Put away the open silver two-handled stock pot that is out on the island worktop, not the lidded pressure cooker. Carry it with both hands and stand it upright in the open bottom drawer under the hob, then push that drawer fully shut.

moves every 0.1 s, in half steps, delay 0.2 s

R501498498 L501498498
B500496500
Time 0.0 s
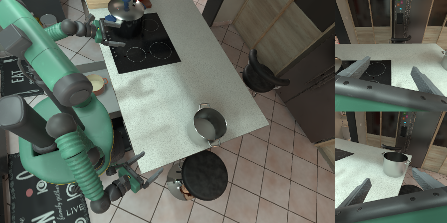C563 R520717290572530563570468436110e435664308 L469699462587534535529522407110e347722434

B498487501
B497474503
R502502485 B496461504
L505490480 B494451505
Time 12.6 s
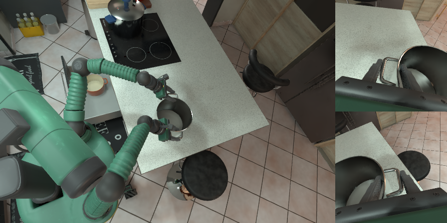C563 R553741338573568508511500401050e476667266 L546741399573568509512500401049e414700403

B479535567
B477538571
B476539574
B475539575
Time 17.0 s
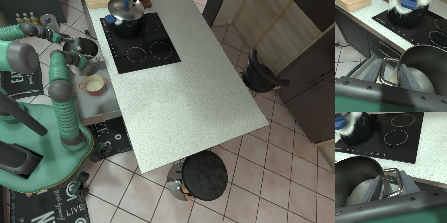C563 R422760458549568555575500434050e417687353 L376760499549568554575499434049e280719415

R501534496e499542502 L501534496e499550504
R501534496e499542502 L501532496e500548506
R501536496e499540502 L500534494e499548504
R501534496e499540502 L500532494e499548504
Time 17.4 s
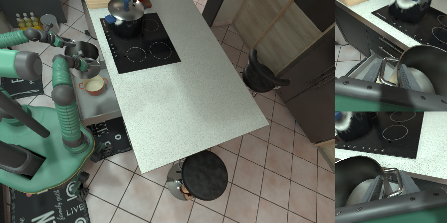C563 R422769458549568555575500434050e417696353 L376769499549568554575499434049e280728415

R500532494e499540502 L500532494e499548504
R500530494e499540502 L501530496e499548504
R501530496e499540502 L501532496e499548504
R501532496e498540501 L501532496e499548504
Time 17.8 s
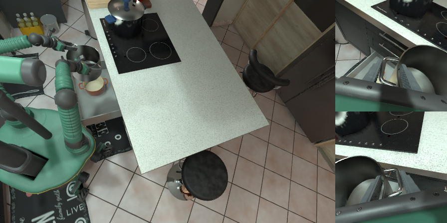C563 R422778458549568555575500434050e417704353 L376778499549568554575499434049e280737415

R501534496e499542502 L501534496e499548504
R499536496e499542502 L499536496e499548504
R499534496e498542501 L498532494e499548504
R501532496e498542501 L498532494e499548504
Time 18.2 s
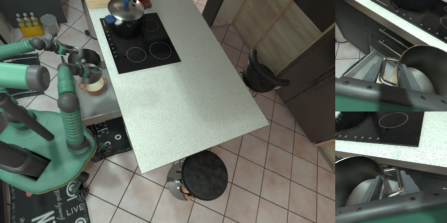C563 R422787458549568555575500434050e417713353 L377787499549568554575499434049e280745415

R501536496e499542502 L500534494e499550504
R501536496e499542502 L501536496e498550507
R501534496e499542502 L501536496e498550507
R501532496e499542502 L501532496e499548504
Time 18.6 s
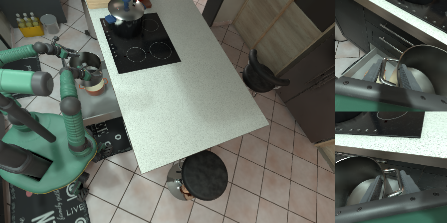C563 R422796458549568555575500434050e417722353 L376795499549568555575499434049e280754415

R501534496e498542501 L501532496e499548504
R501534496e498542501 L501532496e499548504
R499532496e498542501 L499532496e497550505
R499526496e498540499 L499528496e499548504
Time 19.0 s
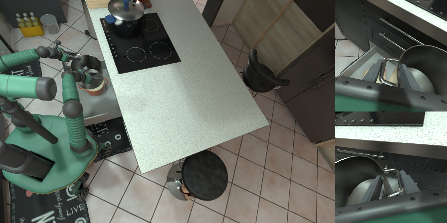C563 R423804458549568555575500434050e417731353 L377804499549568554575499434049e280763415

R501520496e497536497 L501520496e499542504
R501510496e498524499 L501510496e499530504
R501502496e499510502 L501500496e499518504
Re499502502 Le497510505
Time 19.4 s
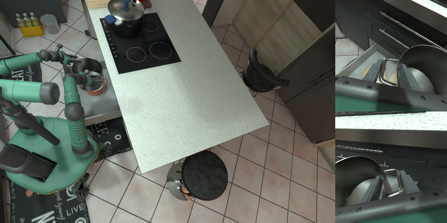C563 R422811458549568555575500434050e417738352 L376811499549568554575499434049e281770415

hold
hold
R501512496 L500514494
R500534494 L500534494
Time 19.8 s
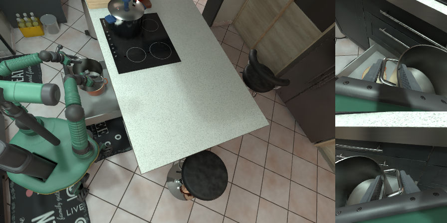C563 R422812458549568555575500434050e417738352 L376811499549568554575499434049e281771415

R499560496 L499560496
R499580496 L499580496e491528513
R498596494 L501596496e495534518
R500604492 L500602494e496538522
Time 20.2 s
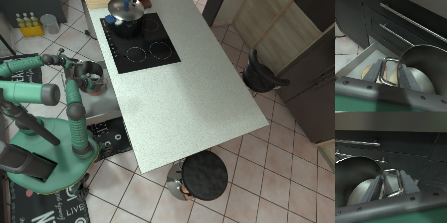C563 R423824458549568555575500434050e418740357 L376824499549568555575499434048e279773416

R500606492 L500604492e499544525
R500606492 L500606492e498554528
R500606494 L500606494499504498490e496564528
R500606494 L503606495e498574530
